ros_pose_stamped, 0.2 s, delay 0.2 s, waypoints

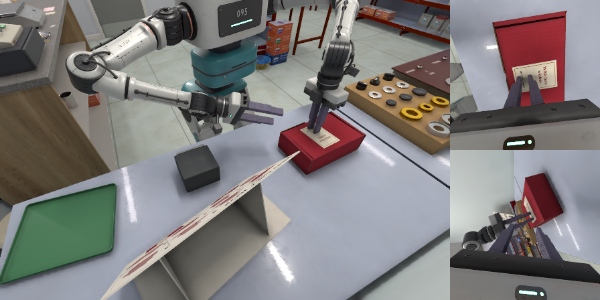R 433 -99 149, 57 78 -27, -49 6 -87, 60. L 519 28 85, 4 -1 -100, 98 -19 4, 18. Base. Camera 792 -577 603, -55 41 -73, 62 78 -3
right_pose: {position: {x: 0.4334, y: -0.0986, z: 0.1492}, orientation: {x: -0.684, y: 0.408, z: -0.054, w: 0.603}}
right_gripper: {position: 0.0596}
left_pose: {position: {x: 0.5189, y: 0.0275, z: 0.0853}, orientation: {x: 0.770, y: 0.638, z: 0.011, w: 0.016}}
left_gripper: {position: 0.0177}
base: {forward: 0.0000, left: 0.0000, turn_left: 0.000}

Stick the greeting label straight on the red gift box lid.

right_pose: {position: {x: 0.4334, y: -0.0985, z: 0.1487}, orientation: {x: -0.681, y: 0.409, z: -0.055, w: 0.605}}
left_pose: {position: {x: 0.5189, y: 0.0275, z: 0.0843}, orientation: {x: 0.770, y: 0.637, z: 0.011, w: 0.013}}
left_gripper: {position: 0.0175}
base: {forward: 0.0000, left: -0.0001, turn_left: 0.000}
